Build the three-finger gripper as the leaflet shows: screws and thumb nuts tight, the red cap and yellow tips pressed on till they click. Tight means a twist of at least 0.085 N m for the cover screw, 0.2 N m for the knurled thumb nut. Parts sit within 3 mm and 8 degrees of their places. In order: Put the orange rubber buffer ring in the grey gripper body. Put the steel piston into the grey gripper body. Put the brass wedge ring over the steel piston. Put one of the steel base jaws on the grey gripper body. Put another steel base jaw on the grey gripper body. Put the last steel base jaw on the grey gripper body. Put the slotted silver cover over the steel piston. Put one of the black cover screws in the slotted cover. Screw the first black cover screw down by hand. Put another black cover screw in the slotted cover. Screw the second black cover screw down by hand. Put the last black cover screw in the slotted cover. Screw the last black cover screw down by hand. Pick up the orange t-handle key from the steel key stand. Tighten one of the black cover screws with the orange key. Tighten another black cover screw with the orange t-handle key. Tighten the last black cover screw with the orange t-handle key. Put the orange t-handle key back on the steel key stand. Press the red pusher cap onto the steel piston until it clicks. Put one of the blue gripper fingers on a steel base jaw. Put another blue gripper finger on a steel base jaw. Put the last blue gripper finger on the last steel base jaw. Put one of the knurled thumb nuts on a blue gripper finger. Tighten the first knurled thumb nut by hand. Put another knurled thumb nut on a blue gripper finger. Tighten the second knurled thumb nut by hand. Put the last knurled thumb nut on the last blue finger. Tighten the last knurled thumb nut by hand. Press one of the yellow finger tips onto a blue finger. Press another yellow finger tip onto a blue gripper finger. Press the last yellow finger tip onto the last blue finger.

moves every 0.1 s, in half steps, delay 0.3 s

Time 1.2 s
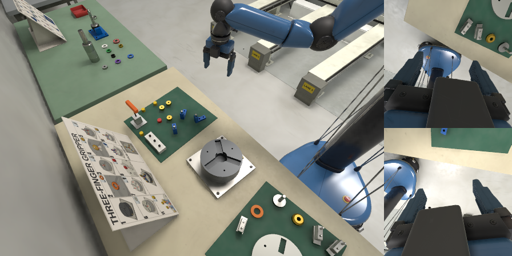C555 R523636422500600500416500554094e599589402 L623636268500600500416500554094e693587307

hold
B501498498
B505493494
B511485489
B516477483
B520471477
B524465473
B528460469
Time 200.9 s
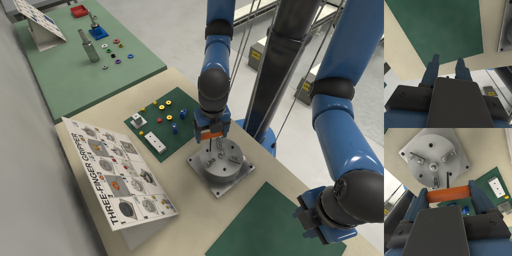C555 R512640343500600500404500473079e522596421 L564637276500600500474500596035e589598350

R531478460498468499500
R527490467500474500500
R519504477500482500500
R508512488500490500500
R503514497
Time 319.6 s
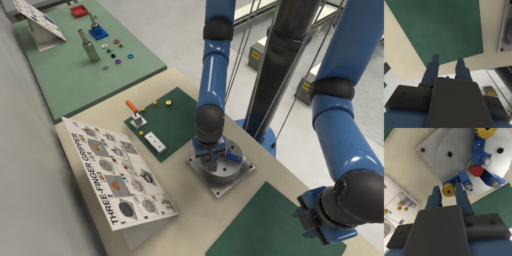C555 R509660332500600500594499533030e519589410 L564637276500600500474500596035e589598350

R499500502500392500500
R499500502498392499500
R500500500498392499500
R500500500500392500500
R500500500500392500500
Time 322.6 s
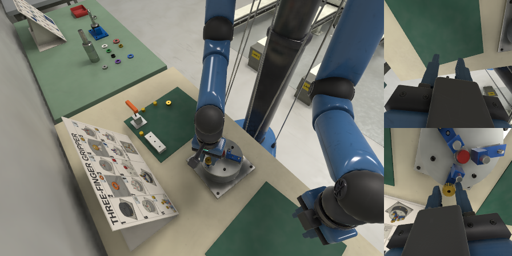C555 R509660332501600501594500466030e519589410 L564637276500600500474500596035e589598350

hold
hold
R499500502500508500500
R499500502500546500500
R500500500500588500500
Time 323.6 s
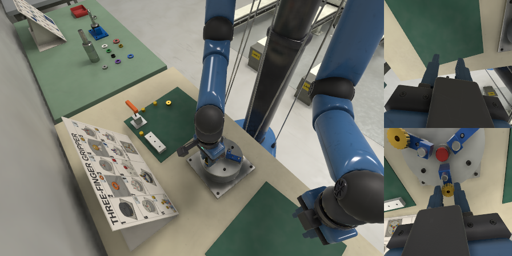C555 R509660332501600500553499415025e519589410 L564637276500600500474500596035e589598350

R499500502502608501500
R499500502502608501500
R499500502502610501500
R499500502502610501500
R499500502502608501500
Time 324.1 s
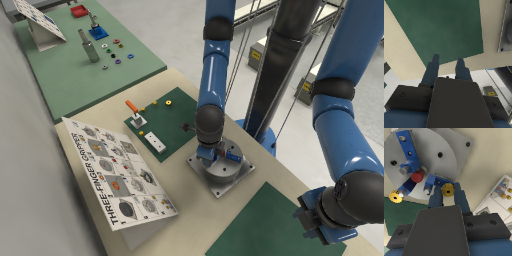C555 R509660332501600499445500416025e519589411 L564637276500600500474500596035e589598350

R499500502500608500500
R499500502500608500500
R499500502500608500500
R499500502502608501500
R499500502502610501500
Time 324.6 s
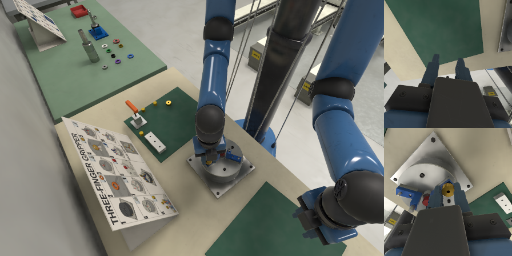C555 R509660332500600499400500495025e520589411 L564637276500600500474500596035e589598350

R499500502500610500500
R499500502500608500500
R501500503500608500500
R501500503502608501500
R499500502502608501500
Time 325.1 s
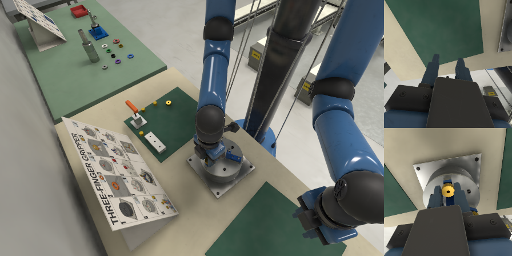C555 R509660332500600500446500584025e520589410 L564637276500600500474500596035e589598350

R499498502500608500500
R499498502500608500500
R499498502502608501500
R499498502502610501500
R499498502500610500500
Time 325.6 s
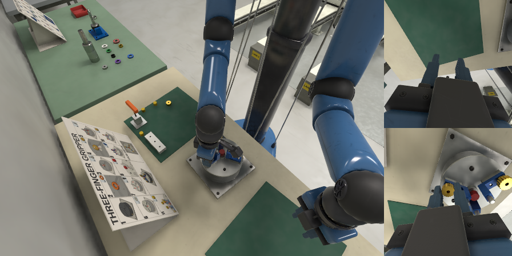C555 R509660332500600500545500589025e520589410 L564637276500600500474500596035e589598350

R499498502500600500500
R499498502500562500500
hold
hold
hold
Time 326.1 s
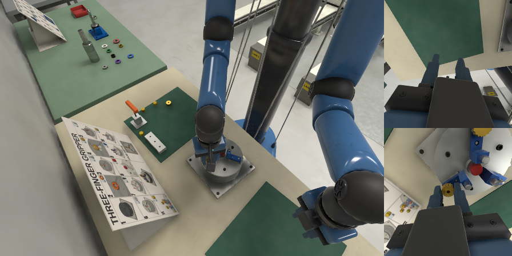C555 R509660332500600500599500513025e520589410 L564637276500600500474500596035e589598350

R500498500502500501515
R500498500502500501505
R499498502500500500500
hold
hold
hold
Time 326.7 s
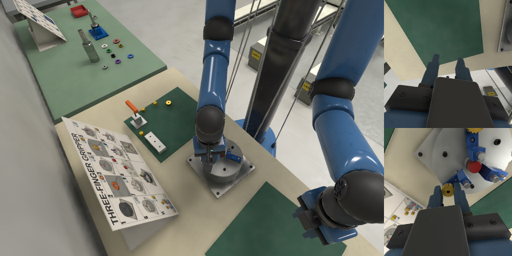C555 R509660332500600501600500510025e519589410 L564637276500600500474500596035e589598350

R500500500500476500500
R501500498500432500500
R501500498500402500500
R502500501500392500500
R501500503500392500500
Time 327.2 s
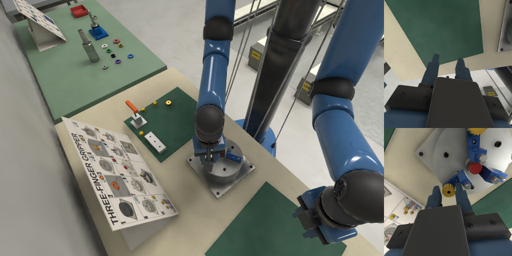C555 R509660332500600500599500517030e519589410 L564637276500600500474500596035e589598350

R499500502500392500500
R500498500500390500500
R500498500500392500500
R500500500498392499500
R500500500500392500500
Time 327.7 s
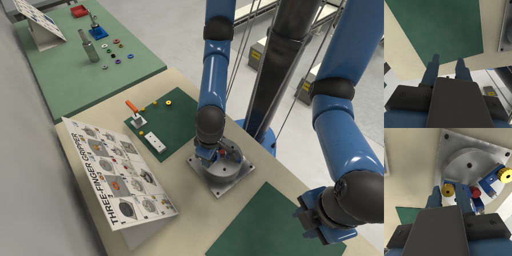C555 R509660332500600501539500592030e520589410 L564637276500600500474500596035e589598350

R500500500500392500500
R500498500500392500500
R499498502500392500500
R500500500500392500500
R500500500500390500500
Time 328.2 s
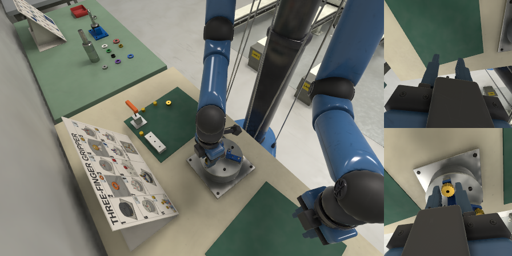C555 R509660332500600500440500580030e520589410 L564637276500600500474500596035e589598350

R500498500500390500500
R500500500500392500500
R502500501500392500500
R500498500500392500500
R500500500500392500500
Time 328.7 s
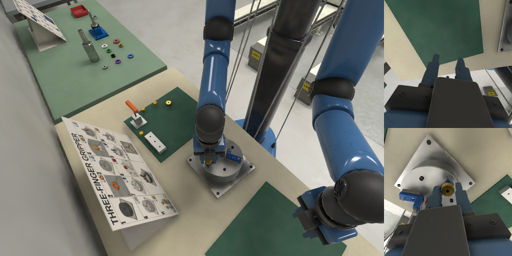C555 R509660332500600500401500488030e520589410 L564637276500600500474500596035e589598350

R500500500498392499500
R499498502498392499500
R499498502500392500500
R500500500500392500500
R502500501499392502500
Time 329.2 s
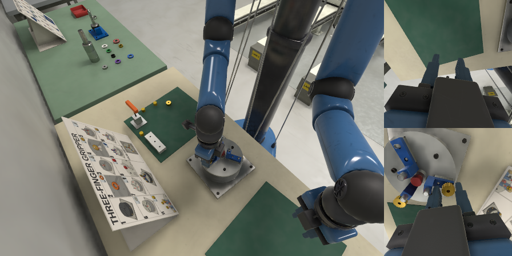C555 R509660332501600499470500405030e519589411 L564637276500600500474500596035e589598350

R502500501499392502500
R500500500500392500500
R500498500498392499500
R499500502498416499500
R499500502500460500500
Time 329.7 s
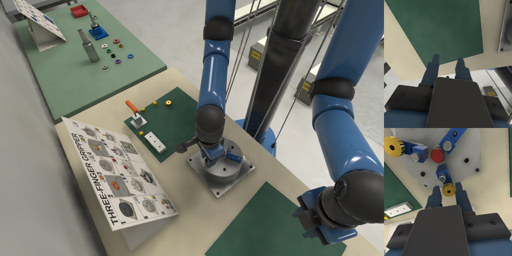C555 R509660332500600500559500419030e520589410 L564637276500600500474500596035e589598350

hold
hold
R500500500500502500485
hold
R500500500
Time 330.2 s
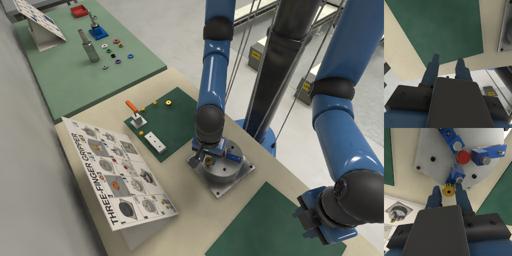C555 R509660332500600500594500466030e519589410 L564637276500600500474500596035e589598350

hold
hold
hold
R500500500500524500500
R500500500500568500500
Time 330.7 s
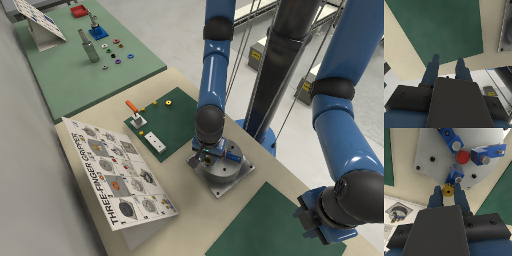C555 R509660332501600500594500465025e519589410 L564637276500600500474500596035e589598350

R500500500500598500500
R500500500500608500500
R499500502500610500500
R499500502502608501500
R499500502502608501500
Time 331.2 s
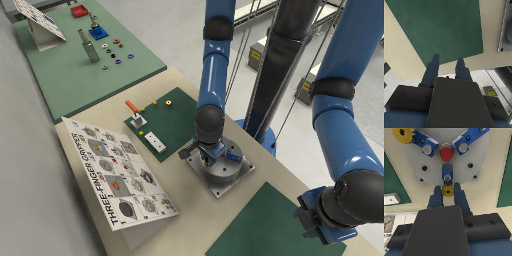C555 R509660332501600500553499415025e519589410 L564637276500600500474500596035e589598350

R499500502502608501500
R499500502500608500500
R499500502500608500500
R499500502500610500500
R499500502502608501500
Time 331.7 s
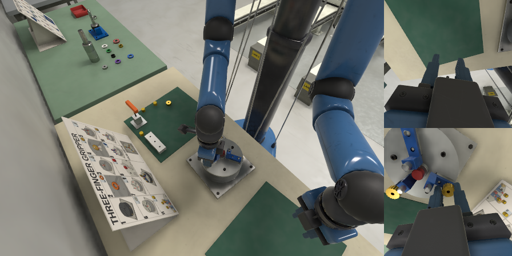C555 R509660332501600500463500407025e519589410 L564637276500600500474500596035e589598350

R499500502502608501500
R499500502502608501500
R499500502500608500500
R499500502500610500500
R499500502502608501500
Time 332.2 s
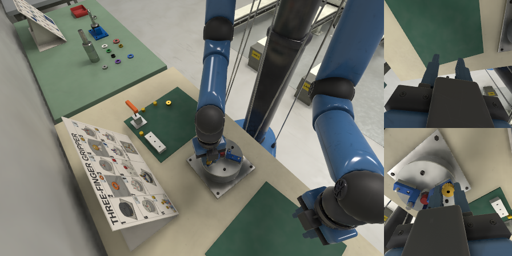C555 R509660332500600500401500485025e519589410 L564637276500600500474500596035e589598350

R499500502502608501500
R499500502502608501500
R499500502502608501500
R499500502502608501500
R499498504500608500500
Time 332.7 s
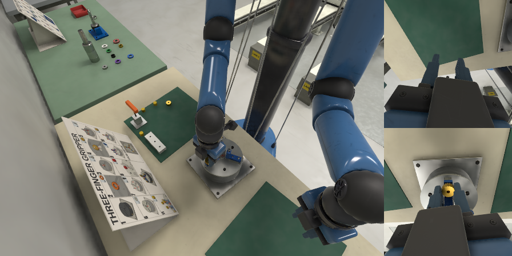C555 R509661332500600500446500584025e519589410 L564637276500600500474500596035e589598350

R501498504500608500500
R499498502502610501500
R499498502502610501500
R499498502502608501500
R499498502502608501500
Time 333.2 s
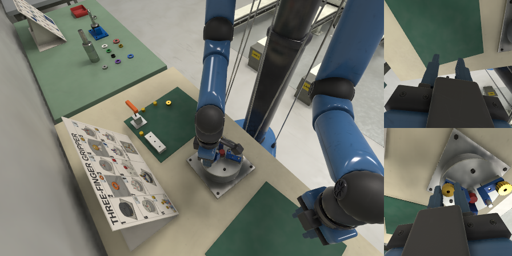C555 R509661332500600500535500594025e519589411 L564637276500600500474500596035e589598350

R500498500500608500500
R500498500500584500500
R500498500500540500500
hold
hold
